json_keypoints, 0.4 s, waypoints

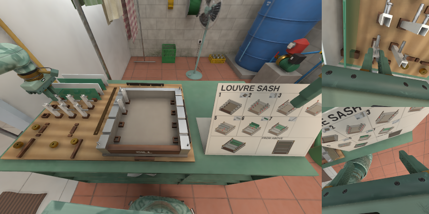R 401 -363 1058, -1 -1 -100, -1 -100 1, 110. L 539 582 855, 1 1 -100, -100 -8 -1, 14. Base. Head 5 50. Camera 198 7 1245, 64 6 -77, 9 -100 0
{"right": {"points": [402.2, -362.6, 1178.2, 401.8, -298.4, 1057.8, 400.9, -428.4, 1058.7]}, "left": {"points": [537.8, 581.0, 975.3, 522.1, 580.3, 855.1, 555.5, 583.0, 855.4]}, "base": [0.0, 0.0, 0.000], "head": [0.094, 0.871]}

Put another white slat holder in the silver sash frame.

{"right": {"points": [402.3, -362.5, 1178.3, 401.9, -298.3, 1057.8, 401.0, -428.3, 1058.7]}, "left": {"points": [536.2, 572.3, 1017.7, 527.0, 572.8, 897.7, 547.0, 572.9, 897.8]}, "base": [0.2, -0.2, 0.000]}
